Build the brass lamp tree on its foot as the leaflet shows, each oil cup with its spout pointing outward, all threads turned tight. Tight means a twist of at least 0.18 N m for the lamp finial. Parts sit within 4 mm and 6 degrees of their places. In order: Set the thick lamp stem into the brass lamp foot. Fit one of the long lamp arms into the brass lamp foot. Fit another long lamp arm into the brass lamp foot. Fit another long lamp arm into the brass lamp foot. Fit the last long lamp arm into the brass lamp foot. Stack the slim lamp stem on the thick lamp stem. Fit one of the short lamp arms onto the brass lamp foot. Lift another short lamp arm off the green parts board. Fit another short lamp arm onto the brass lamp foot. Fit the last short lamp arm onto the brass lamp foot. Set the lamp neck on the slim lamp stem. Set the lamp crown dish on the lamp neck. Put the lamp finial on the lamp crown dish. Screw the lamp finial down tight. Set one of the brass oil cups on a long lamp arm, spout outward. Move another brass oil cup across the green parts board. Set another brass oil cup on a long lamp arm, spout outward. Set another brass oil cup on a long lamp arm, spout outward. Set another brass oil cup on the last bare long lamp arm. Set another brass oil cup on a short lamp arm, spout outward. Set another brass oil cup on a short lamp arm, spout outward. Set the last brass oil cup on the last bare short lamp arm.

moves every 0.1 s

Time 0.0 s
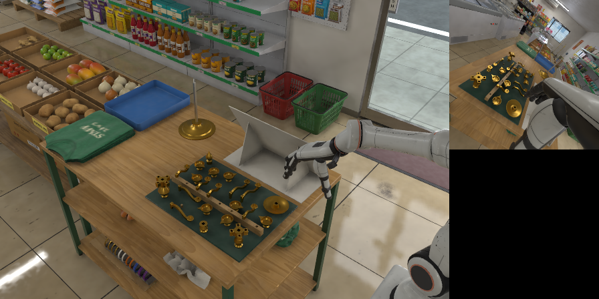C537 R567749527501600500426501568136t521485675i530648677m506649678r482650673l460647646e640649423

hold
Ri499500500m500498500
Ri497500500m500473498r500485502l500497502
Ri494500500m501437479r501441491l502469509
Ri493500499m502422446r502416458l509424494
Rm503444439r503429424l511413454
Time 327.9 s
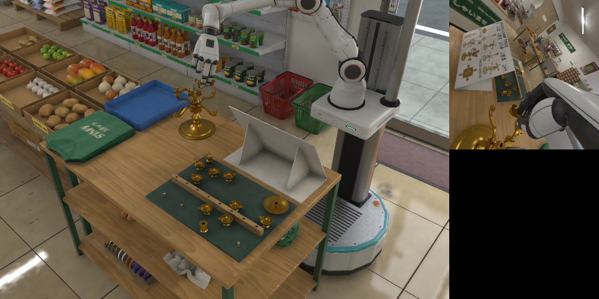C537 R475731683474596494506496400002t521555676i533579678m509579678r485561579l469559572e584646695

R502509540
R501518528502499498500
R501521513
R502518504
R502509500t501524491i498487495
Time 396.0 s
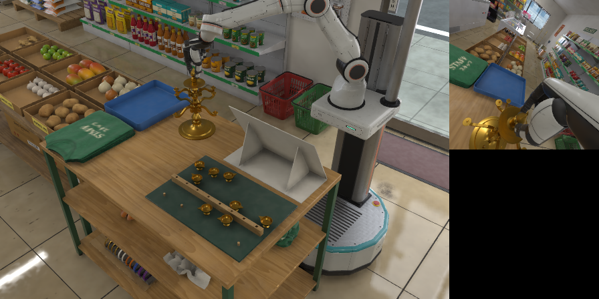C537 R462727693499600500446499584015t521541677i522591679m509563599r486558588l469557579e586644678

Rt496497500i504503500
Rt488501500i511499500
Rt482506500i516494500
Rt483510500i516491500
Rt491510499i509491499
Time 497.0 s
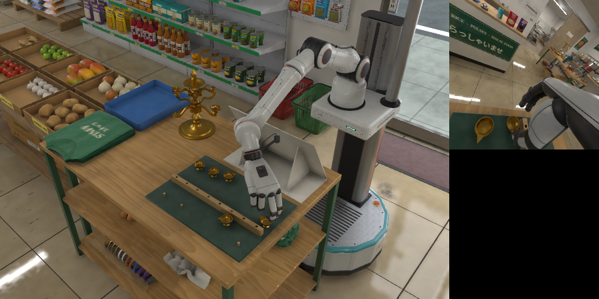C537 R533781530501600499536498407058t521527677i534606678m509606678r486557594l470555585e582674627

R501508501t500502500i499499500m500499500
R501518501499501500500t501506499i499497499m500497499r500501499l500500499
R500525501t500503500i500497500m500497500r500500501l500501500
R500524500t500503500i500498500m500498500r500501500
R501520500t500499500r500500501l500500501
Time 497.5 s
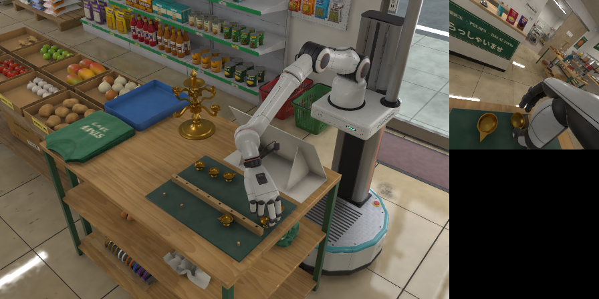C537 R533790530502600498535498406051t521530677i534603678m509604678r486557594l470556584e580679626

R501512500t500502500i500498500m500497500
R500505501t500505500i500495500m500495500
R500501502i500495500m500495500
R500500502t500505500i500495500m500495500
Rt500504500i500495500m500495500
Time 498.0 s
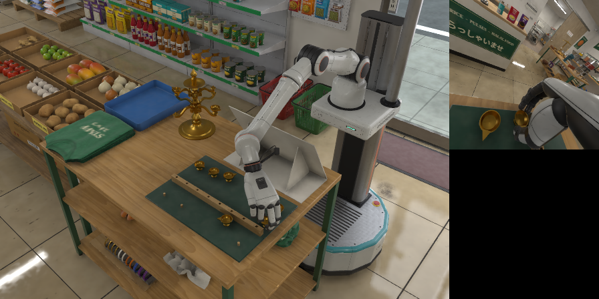C537 R533794530501600498535497406041t522536677i534598678m509598678r486557594l469555585e580681625

Rt500504500i500495500m500495500
Rt500500499i500499500m500499500
Rt500504499i500499499m500499499r500500499l501500499
Rt500509498i499497499m500497498r500500496l501501496
hold
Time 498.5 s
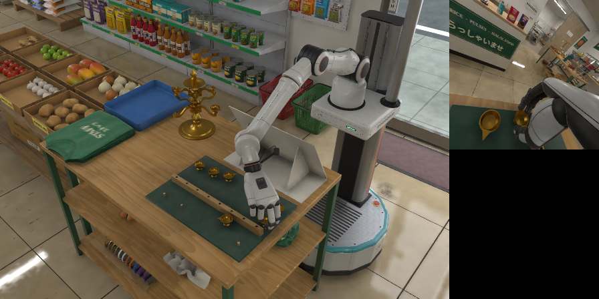C537 R533794530501600498535497406037t521537676i534596678m509596678r486557592l470556582e580681625

Rt501509498i499496499m499496499r500500496l501501496
Rr500500496l501501496
Rr500500496
Rm500496499r500501496l500501497
Ri500495499r500501496l500501497
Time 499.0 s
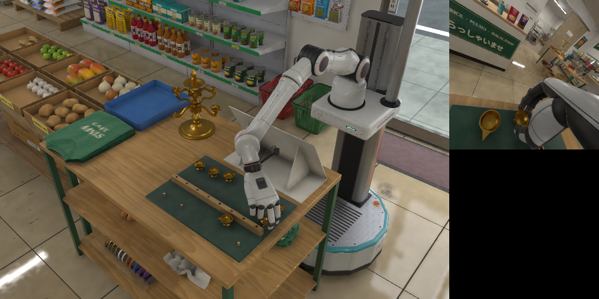C537 R533794530501600498535497406036t521538676i533596678m508596678r486558586l470558577e580681625

R501497501
R501489501r499501496l500501497
R500479501
R500466502r499501497l500501497
R501458505
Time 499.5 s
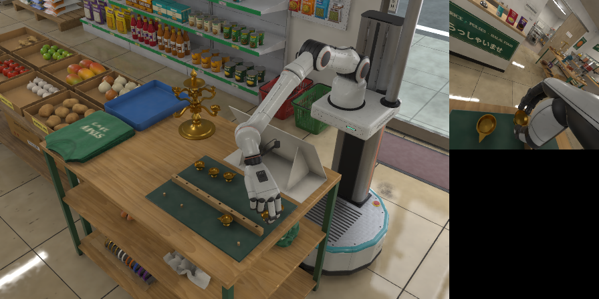C537 R533784530501600497535497406036t521538676i534595678m509595678r486559581l469559573e581676627

R500450510r500502498
R499449516
R499450523
R499453528
R498456535
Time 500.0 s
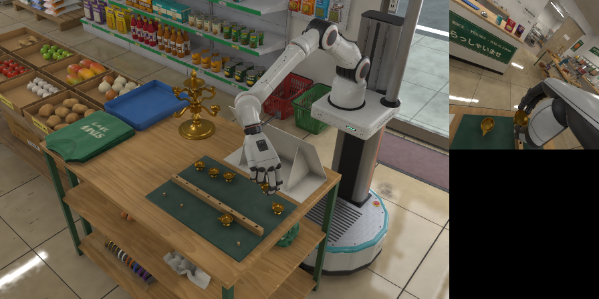C537 R532758541501600497535497406036t521538676i534595678m509595678r486560579l469559572e587660636

R497459541
R498463547
R497465552
R496466555
R496467556501501499500
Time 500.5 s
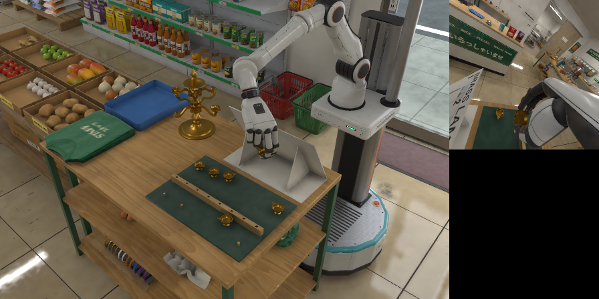C537 R531738568500600496535496406036t521538676i534595678m509595678r486560579l469559572e595644653

R496469556502504499500
R495471557502508498500
R494474557501511498500
R492478555501514499500
R491481555502516499500
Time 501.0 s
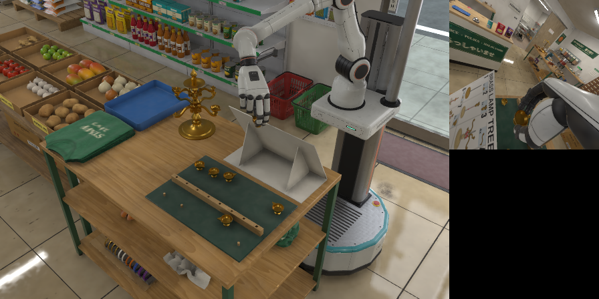C537 R527724598500600495515495401036t521538676i534595678m509595678r486560579l469559572e608634670

R490484555502518499500
R487486558501520499500
R485488561501520499500
R484492560501520499500
R483496558501520500500
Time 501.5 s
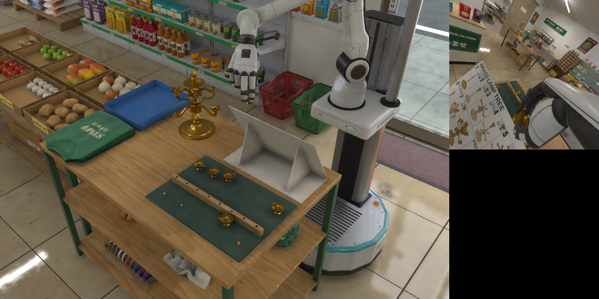C537 R520718629500600494478494403036t521538676i534595678m509595678r486560579l469559572e620629680

R482499558501520500500
R481501558501519500500
R478503559501520500500
R477506559501521500500
R476510558502521500500
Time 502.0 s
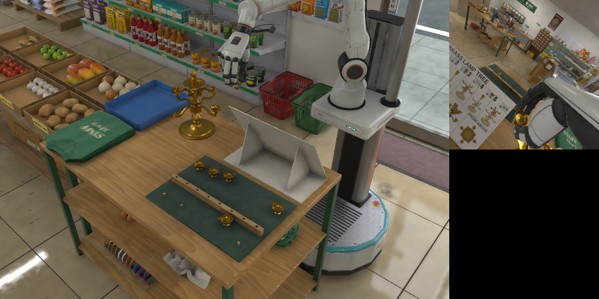C537 R508720661498600494443494418036t521538676i534595678m509595678r486560579l469559572e623629684

R476511558502521500500
R476511558501521501500
R475512559501521501500
R475513558501521501500
R475513557502521501500
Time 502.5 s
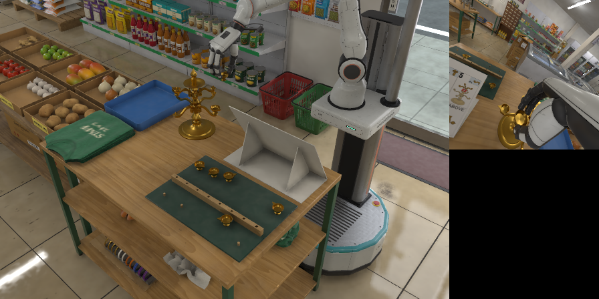C537 R495727692497600494416494446036t521538676i534595678m509595678r486560579l469559572e616630689

R478516552502519501500
R480520547501516501500
R484525538501512501500
R487530531502509501500
R491534521502506501500
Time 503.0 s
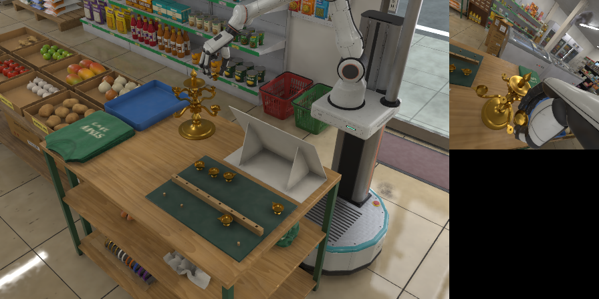C537 R486740714496600495406495467036t521538676i534595678m509595678r486560579l469559572e606634696

R495536513501504501500
R498533507
R500525502
R501513500
R501504499501501501500
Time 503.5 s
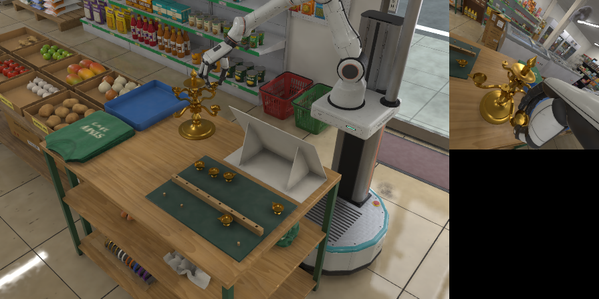C537 R484754717495600496405494470036t521538676i534595678m509595678r486560579l469559572e599638699

hold
hold
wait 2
R502499499
R502499498
hold
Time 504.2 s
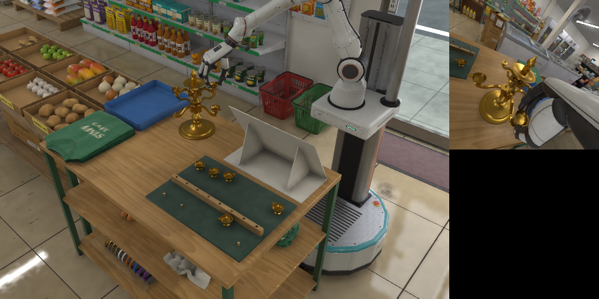C537 R485753716495600496405494470036t521538676i534595678m509595678r486560579l469559572e600637699

hold
hold
R500499499
R500500499499499500500
R500501498
R500503499
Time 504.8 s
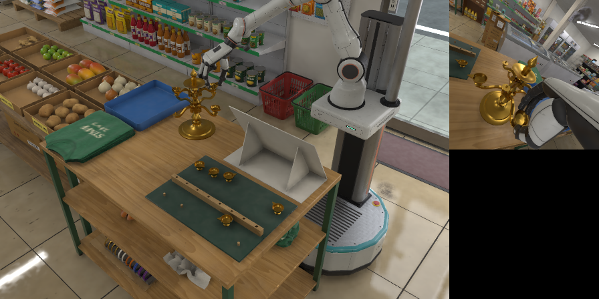C537 R484754716495600495405494469036t521538676i534595678m509595678r486560579l469559572e599638699

R501503499
R501504500
R501504500
R501504499
R501503499
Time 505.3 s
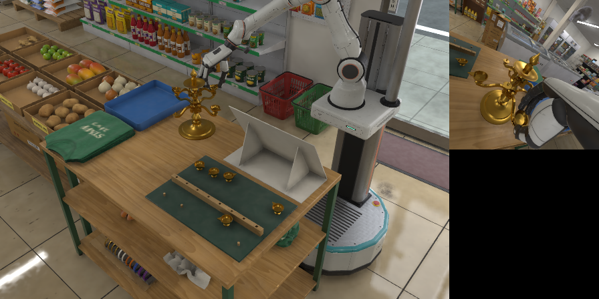C537 R484757716495600496405494469036t521538676i534595678m509595678r486560579l469559572e598639700

R501503499
R501502499
R501502499
hold
hold
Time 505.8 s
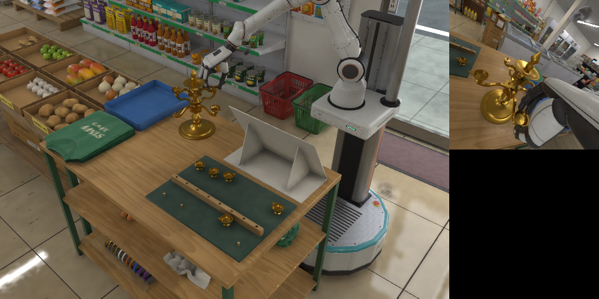C537 R484758716495600495405494469036t521538676i534595678m509595678r486560579l469559572e597639700

hold
Rt500504499i499497499m500498499
Rt500499500i500499500m500499500
Ri500501500m500501500
Rt500499500i500502500m500502500
Rt500499500i500503500m500503500
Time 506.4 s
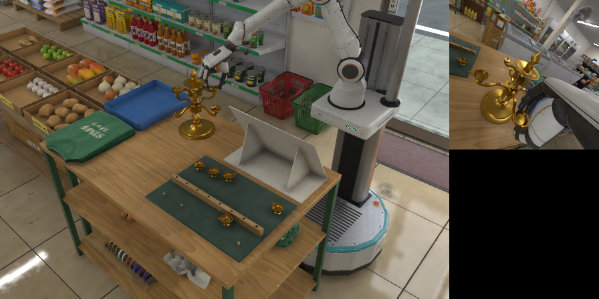C537 R484758716495600495405494469039t521536676i534597678m509596678r486560579l469559572e597639700

Rt500497500i500503500m500503500
Rt500494500i500506500m500506500r500500504l501498504
Rr500498505l500498504
Rr500498510l501497508
Rm500502500l501498506
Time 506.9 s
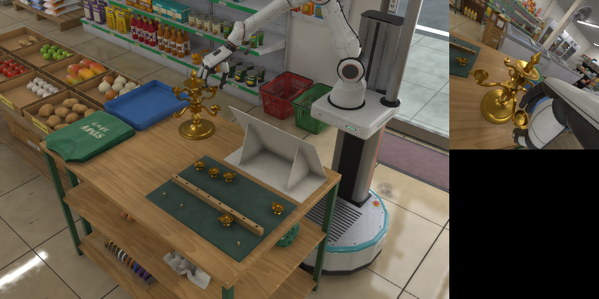C537 R484758716495600495405494469051t521530676i534603678m509603678r486558585l469557577e597639700

R501493500l500500505
R501482500r500500503l500500502
R502469499500499500500r500500503l500500503
R502461496500498500500
R503459494500497500500t500497500i500503500m500503500r500499502
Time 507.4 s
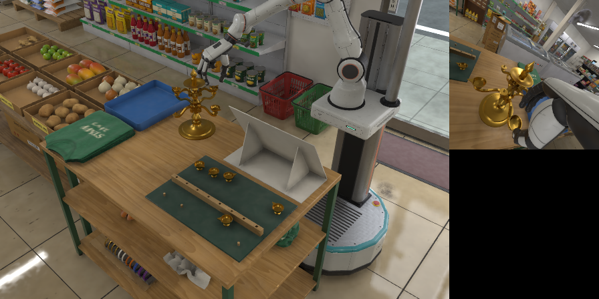C537 R484747715494600496405493468052t521530676i534603678m509604678r486558592l469556584e602636698

R504464490500496499500l501500501
R505470486500495499500
R507477482500494499500
R509482477500493500500
R510489473500491500500
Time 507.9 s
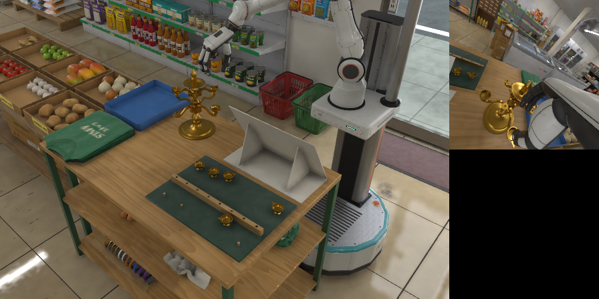C537 R487732707495600496409494459058t521527676i534606678m509607678r486557594l470556584e609633694

R508497469500490499500
R505503464499489499500
R501508459500487499500
R497513455500485499500
R493516452500484500500
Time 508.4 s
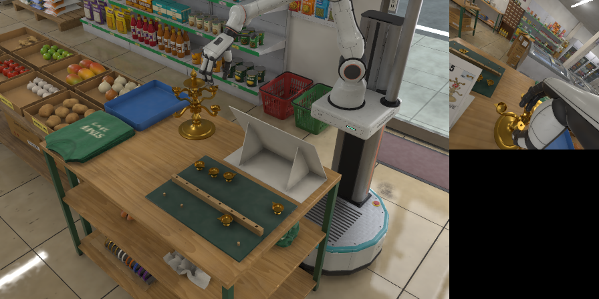C537 R488734687497600496421496439058t521527676i534606678m509607678r486557594l470556584e607633691

R491520449499483500500
R490522448499483500500
R488525446500482500500
R486525446500481501500
R486525448499482501500
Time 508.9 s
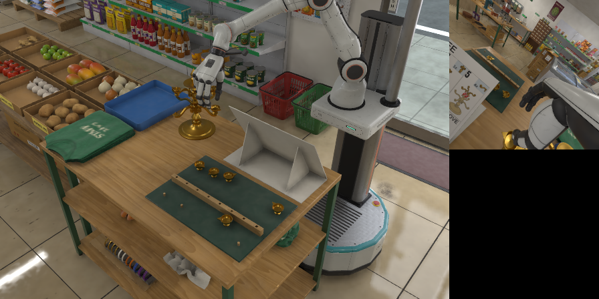C537 R482747658500600497446497416058t521527676i534606678m509607678r486557594l470556584e590641686

R485526447499482501500
R485526448499482501500
R485525449499482501500
R485525449499483501500
R487526452499485501500
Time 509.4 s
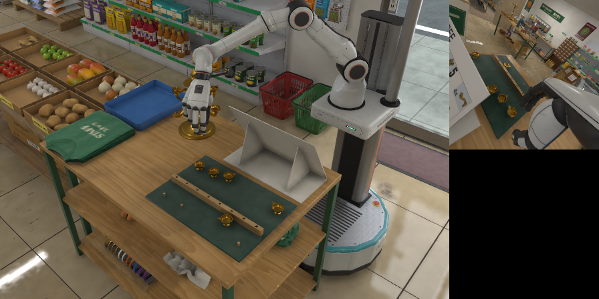C537 R473761630501600498478498403058t521527676i534606678m509607678r486557594l470556584e570659675

R489526460499489501500
R492526470499493501500
R494527479499497502500
R497526486498498502500
R499522494
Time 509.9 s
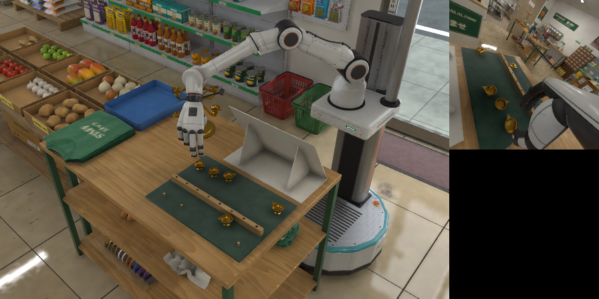C537 R469776614501600498491498400058t521527676i534606678m509607678r486557594l470556584e560674668

R499516499
hold
hold
hold
hold
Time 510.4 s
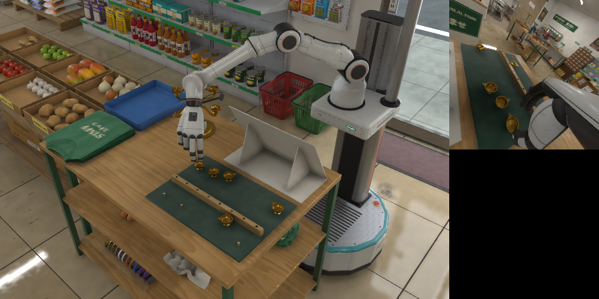C537 R468781614501600497491497400058t521527676i534606678m509607678r486557594l470556584e559676668

hold
hold
R502499501
hold
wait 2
R501508501501500500500t500501500
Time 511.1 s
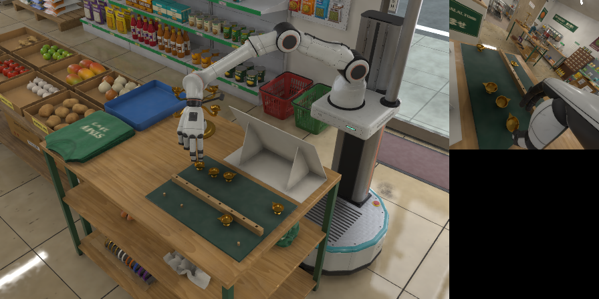C537 R468781614500600497491497400058t521527676i534606678m509607678r486557594l470556584e559676668

R501518500t501505500i500498500m500498500r500500498l500500499
R501525500t500502500r499500500l500499500
R501523500500501500500t500502500i500499500m500499500
R501519500t500505500i499497500m500497500r500501498l500500498
R501511500t500502500i500496500m500496500r500500501l501500500
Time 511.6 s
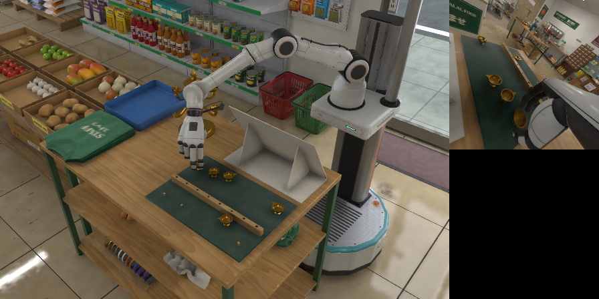C537 R468793614501600498490498400050t521532676i533603678m509604678r486557592l469555583e557682667

R501505500t500503500i500496500m500495500
R501501500t500503500i500496500m500495500r500500502
Ri500496500m500495500l500500501
Rt500503500i500496500m500495500
Rt500503500i500496500m500495500
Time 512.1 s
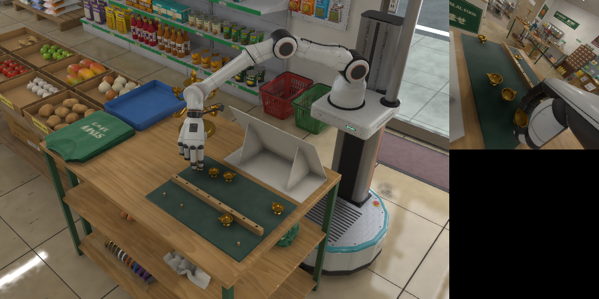C537 R468794614501600498490498401040t522536676i534597678m509596678r486557594l470555585e556683667

Rt500503500i500496500m500495500
Rt500501500i499500500m500499500
Rt500504499i500499500m500499499r500500498l501501498
Rt500509498i500498499m500498498r500500496l501501496
Ri500497499r500500496
Ri499495499m500495499r500500496l501501496
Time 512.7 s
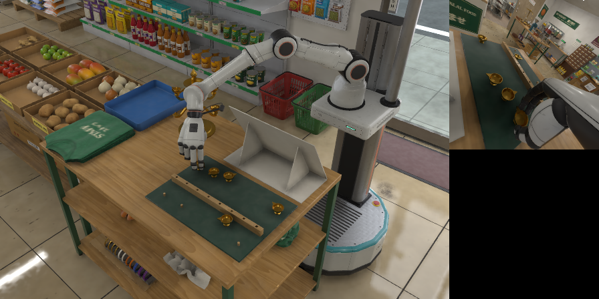C537 R468794614501600498490498400037t521537676i534596678m509595677r486557590l470556581e556683667

Rt501507499r500500496l501501496
Rr500500496
Rr500501496l500501497
R501498500t502508498i500497499r500501496l500501497
R501490500
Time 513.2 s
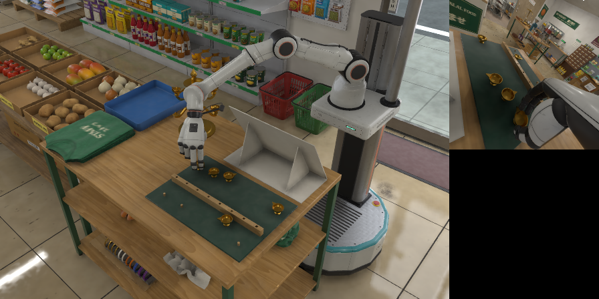C537 R468794614501600498490498400037t522537676i533595678m509594678r486558584l470558576e556683667

R501481501r500501496l500501497
R500473503500502500500
R499471506500505500500
R495470510500509500500t500508499r499502498l500501498
R493473514501513500500
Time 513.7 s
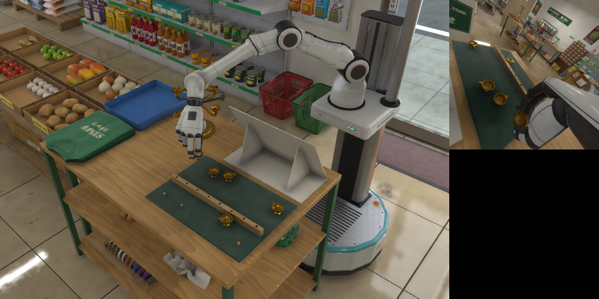C537 R466780618500600498480498402037t522537676i534595678m509594678r486560580l469559573e560674669

R490476519501517500500
R489477523500520500500
R485476529500525501500
R482474533501529501500
R481471535501532501500
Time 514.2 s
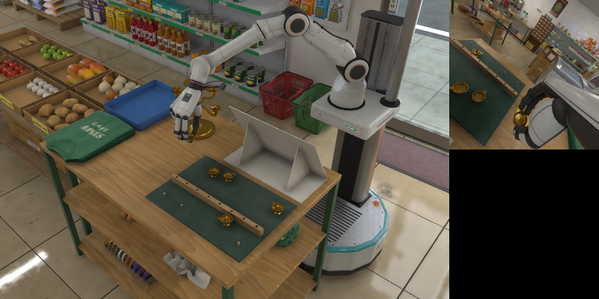C537 R458767632500600498438498422037t521537677i534595678m509595678r486560580l469560572e568662674

R481471535502532501500
R483474532502529501500
R484476528502526501500
R485477527502524501500
R485478526502524501500
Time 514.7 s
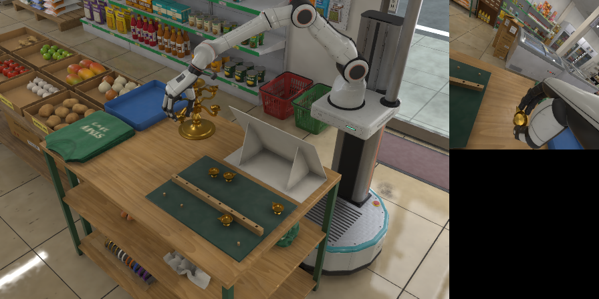C537 R448754650499600499407499464037t521537677i534595678m509595678r486560580l469560572e575654676

R486479525502523501500
R486480525503522501500
R487481525503520501500
R490488523502515500500
R492494520502510500500
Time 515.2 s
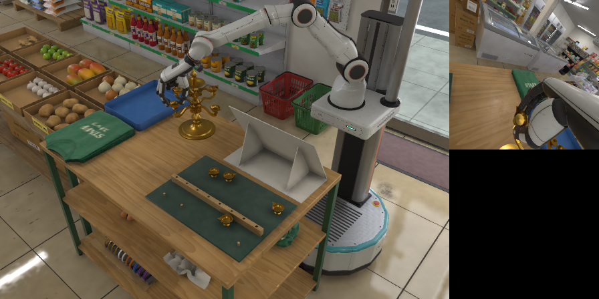C537 R441746663499600501400499499037t521537677i534595678m509595678r486560580l469560572e575653677

R496502517502506500500
R499508514502504500500
R502513510
R503514506501501501500
R504509503
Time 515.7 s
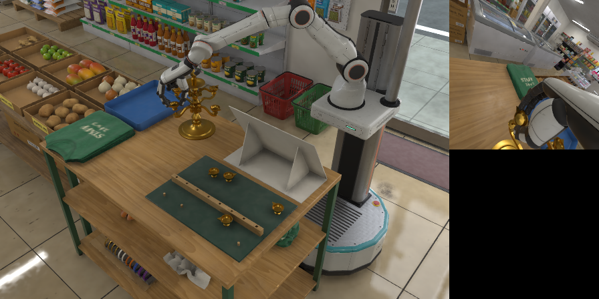C537 R440752669499600503400499505037t521537677i534595678m509595678r486560580l469560572e573655678

hold
R502498500t502508498m500495498r500501499
hold
hold
hold
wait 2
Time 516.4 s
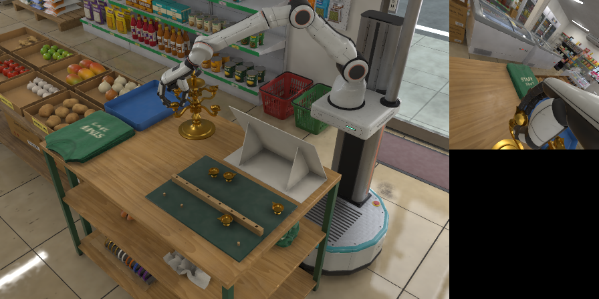C537 R440752669498600503400498505036t522537676i534595678m509594678r486561579l469560572e573655678

R502498499
hold
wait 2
R501499501
R501501501499501500500
R501504501
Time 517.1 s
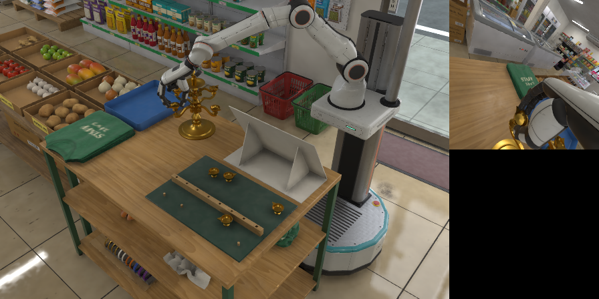C537 R440753669499600503400498505036t522537676i534595678m509594678r486561579l469560572e573655678

R501504500
R501504500
R502503500
R502504500
R502504500t500508499
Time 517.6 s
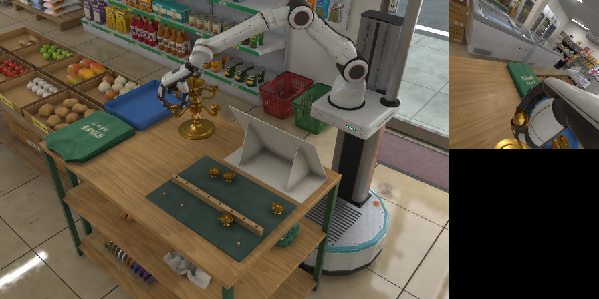C537 R440756669499600502400499506036t522537676i534595678m509594678r486561579l469560572e572656678

R502503500
R502502500
R501501501
R501501501
R501500500
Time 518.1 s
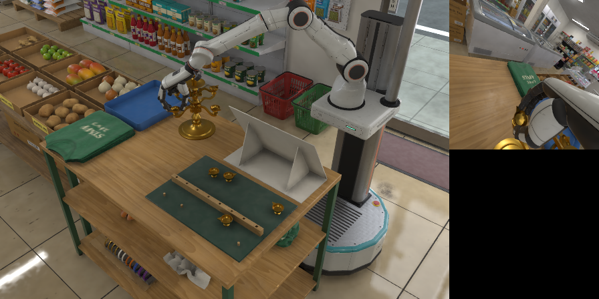C537 R440758669499600502400499506036t522537677i534595678m509594678r486561579l469560572e572657678

R502500500
hold
hold
Rt500507498i500498500m500497499
Rt500503500i500499500m500499500
